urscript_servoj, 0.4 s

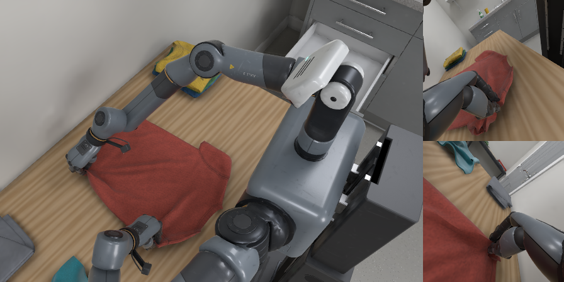R joints 92 14 -129 59 27 10 74, 657 127 811, 23 2 -97, 29 95 9, 0, tips 14 38 124, 24 52 125, 6 52 127, -13 47 121. L joints 76 97 -122 122 -42 33 83, 325 217 829, -8 -1 -100, -4 100 -1, 0, tips 16 -38 124, 24 -52 125, 6 -49 124, -13 -47 121. Torso joints 635. Base. Camera 60 453 1864, 23 -50 -83, -88 -48 4
servoj([1.6013, 0.2524, -2.2548, 1.0268, 0.4673, 0.1684, 1.2926]) # right
rq_move(255) # right
set_thumb([0.014, 0.038, 0.124]) # right
set_index([0.024, 0.052, 0.125]) # right
set_middle([0.006, 0.052, 0.127]) # right
set_ring([-0.013, 0.047, 0.121]) # right
servoj([1.3272, 1.7014, -2.1290, 2.1268, -0.7252, 0.5739, 1.4457]) # left
rq_move(255) # left
set_thumb([0.016, -0.038, 0.124]) # left
set_index([0.024, -0.052, 0.125]) # left
set_middle([0.006, -0.049, 0.124]) # left
set_ring([-0.013, -0.047, 0.121]) # left
set_torso([0.635])
set_base([0.000, 0.000, 0.0000])

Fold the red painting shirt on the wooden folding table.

servoj([1.5988, 0.3251, -2.1958, 1.0927, 0.4417, 0.1666, 1.2593]) # right
set_thumb([0.023, 0.083, 0.099]) # right
set_index([0.022, 0.027, 0.112]) # right
set_middle([0.006, 0.034, 0.117]) # right
set_ring([-0.012, 0.048, 0.120]) # right
servoj([1.4468, 1.6516, -2.1192, 2.1285, -0.8267, 0.7039, 1.6855]) # left
set_thumb([0.023, -0.079, 0.099]) # left
set_index([0.022, -0.025, 0.111]) # left
set_middle([0.006, -0.037, 0.117]) # left
set_ring([-0.013, -0.048, 0.121]) # left
set_base([0.000, 0.000, 0.0005])
